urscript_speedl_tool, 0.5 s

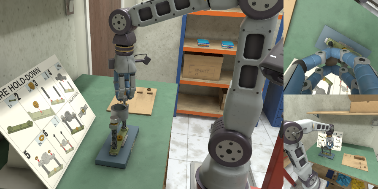R -48 364 777, 0 100 -1, 34 -1 -94, 0, tips 19 -3 145, 18 6 145, -18 5 146, -18 -4 146. Base. Camera 533, 1 42 91, 100 -3 0

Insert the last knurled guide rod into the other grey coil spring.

speedl(in_tool([0.004, 0.000, 0.014, 0.01, -0.03, 0.00]), a=5)
rq_move(255)
set_thumb([0.000, 0.000, 0.000])
set_index([0.000, 0.000, 0.000])
set_middle([0.000, 0.000, 0.000])
set_ring([0.000, 0.000, 0.000])
set_base([0.000, 0.000, 0.000])
